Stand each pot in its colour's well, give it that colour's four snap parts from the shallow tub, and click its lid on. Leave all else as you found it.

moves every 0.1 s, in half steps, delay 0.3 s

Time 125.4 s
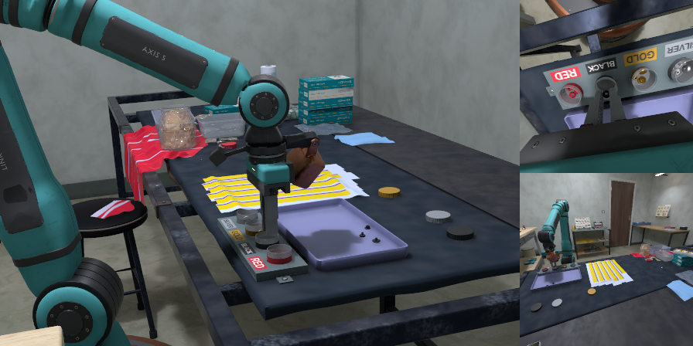C516 R500608528500600500471500596012

R500498500500500500514
hold
hold
hold
hold
hold
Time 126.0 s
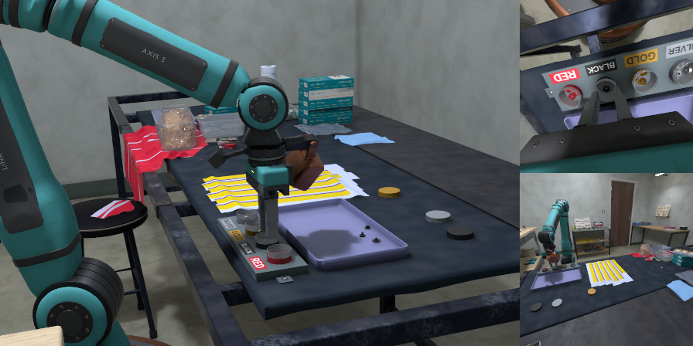C516 R500609528500600500471500596026

R504478501
R515458505
R549448514
R583454526
R613468533
R625482538
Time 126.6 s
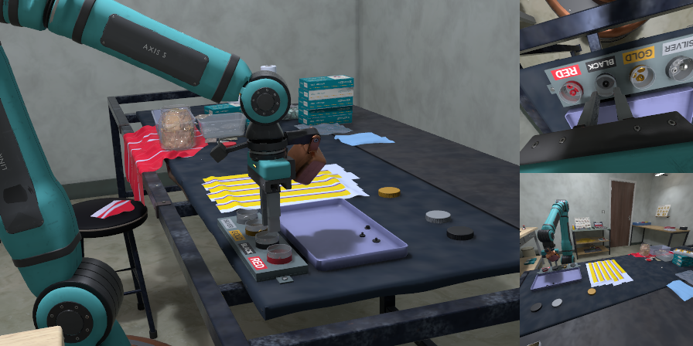C516 R502603529500600500471500596026

R628494538
R628506538
R622524535
R610542533
R576554524
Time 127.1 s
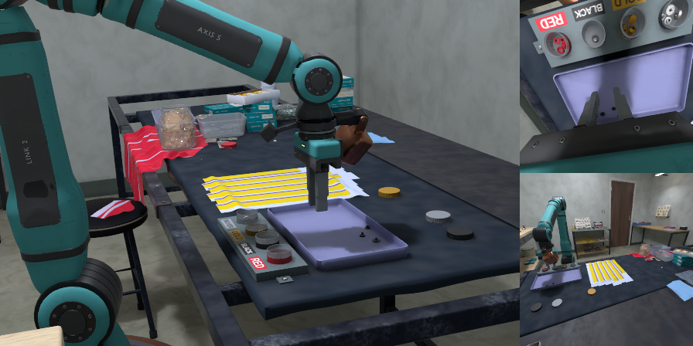C516 R527600537499600500471500596026

R542556515
R515538505
hold
hold
hold
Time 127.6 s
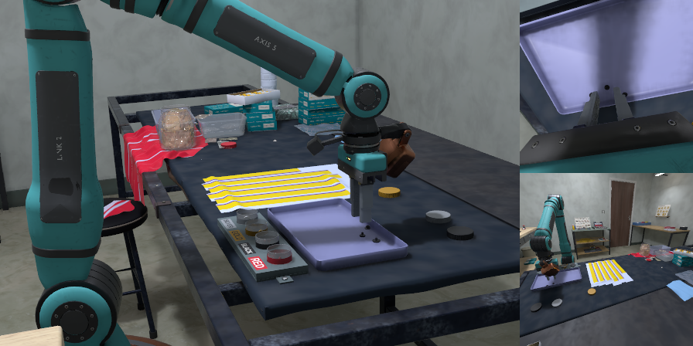C516 R543610541499600500471500596026

hold
R499512501
R499524501
R499534501
R497530500
R497520500
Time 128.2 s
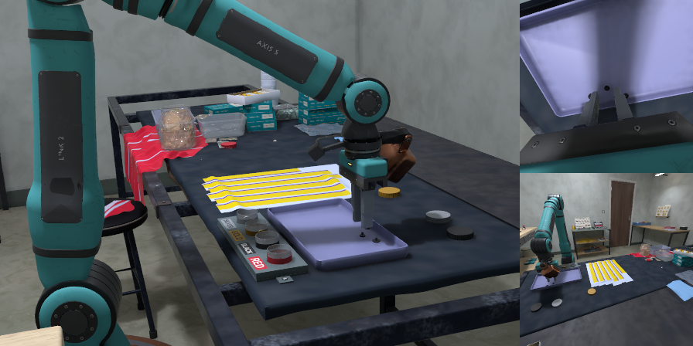C516 R543612541500600500471500596026

hold
hold
hold
hold
R497498500500500500474
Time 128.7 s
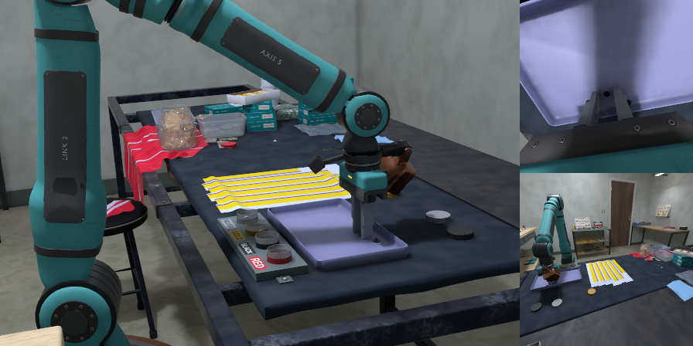C516 R543617542500600500471500596026

hold
hold
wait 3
R499476501
R496454499
R477426494
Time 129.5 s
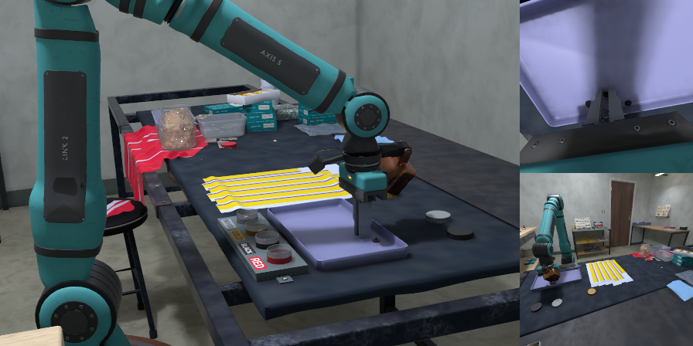C516 R543617542500600500471500596010

R456414486
R424422479
R400440471
R383464465
R378480465
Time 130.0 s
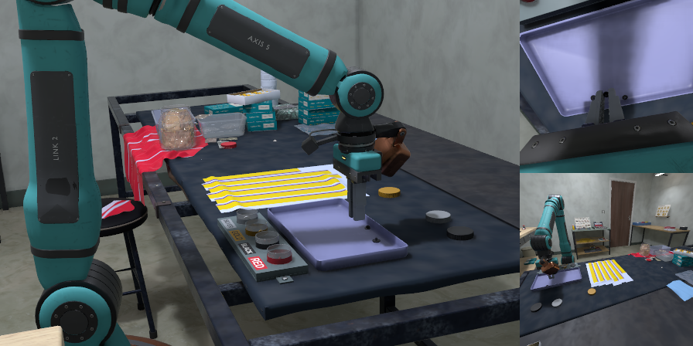C516 R537604540500600500471500596010

R373494464
R375504462
R379518464
R392530468
R420542477
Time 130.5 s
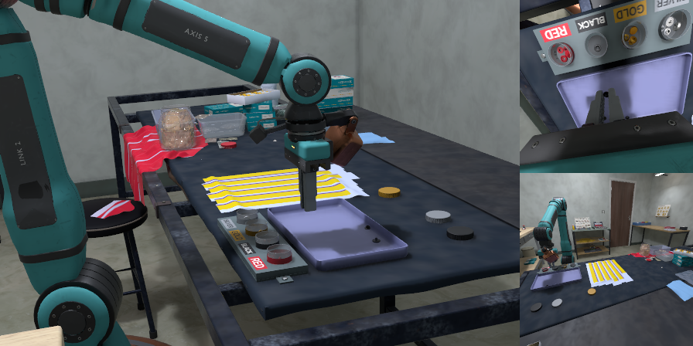C516 R512600532500600501471500596010

R454546486
R480534494
R492518497
hold
hold
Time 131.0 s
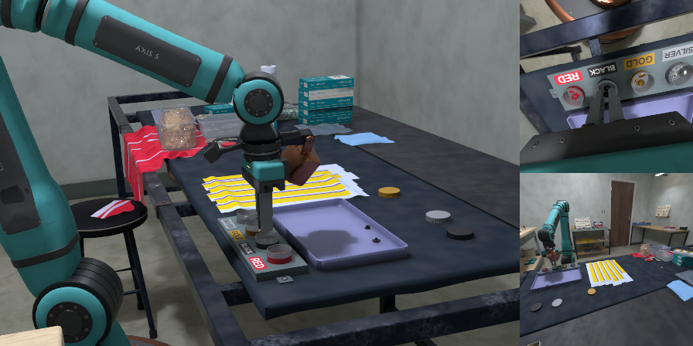C516 R497608527500600500471500596010

hold
R500498500499500499516
hold
hold
hold
hold
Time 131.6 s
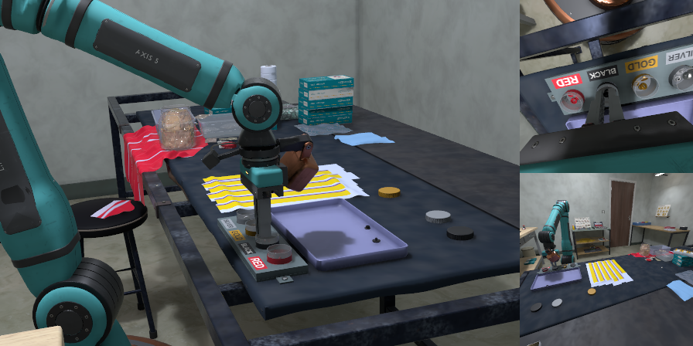C516 R497609527500600500471500596026

hold
R503480500
R513462502
R542450504
R575452509
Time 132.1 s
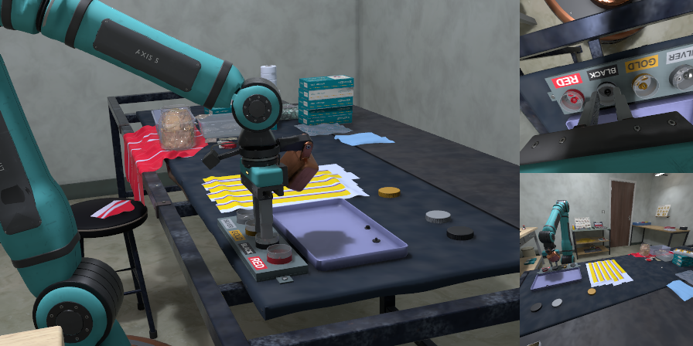C516 R497609527500600500471500596026

R604466511
R620478512
R626490515
R628496515
R626502515
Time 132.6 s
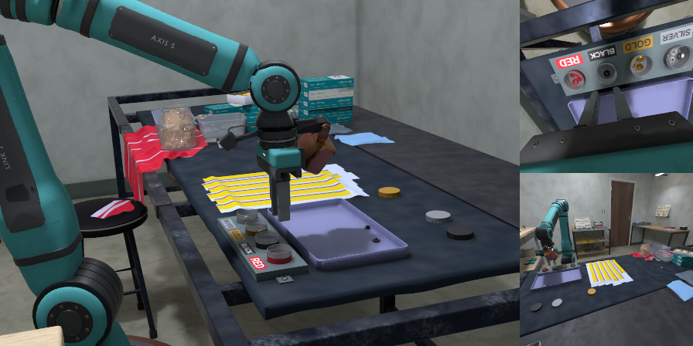C516 R510600529500600500471500596026

R624510514
R616528514
R603544512
R569554508
R537552504
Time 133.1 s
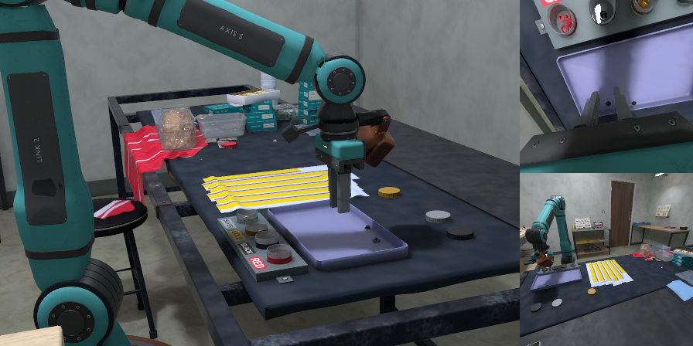C516 R537600532500600500471500596026

R511534503
R501516501
hold
hold
hold
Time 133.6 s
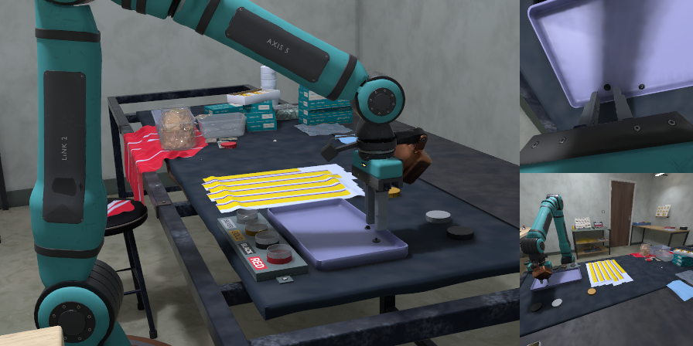C516 R548610534500600500471500596026

R499512501
R499524501
R499534501
R497530500
R497518500
